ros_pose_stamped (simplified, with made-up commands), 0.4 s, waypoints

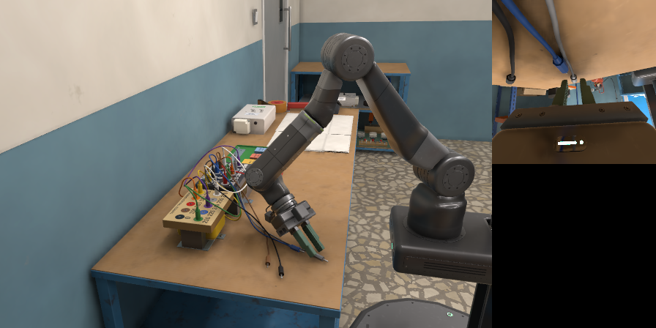R 375 238 24, -66 40 -64, -52 -85 0, 23. Base. Camera 294 1139 628, 25 -89 -38, -96 -26 -3
pose: {position: {x: 0.3752, y: 0.2377, z: 0.0242}, orientation: {x: -0.873, y: 0.245, z: 0.407, w: 0.113}}
gripper: {position: 0.0231}
base: {forward: 0.0000, left: 0.0000, turn_left: 0.000}

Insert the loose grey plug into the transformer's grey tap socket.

pose: {position: {x: 0.3725, y: 0.2393, z: 0.0128}, orientation: {x: -0.874, y: 0.244, z: 0.404, w: 0.114}}
gripper: {position: 0.0001}
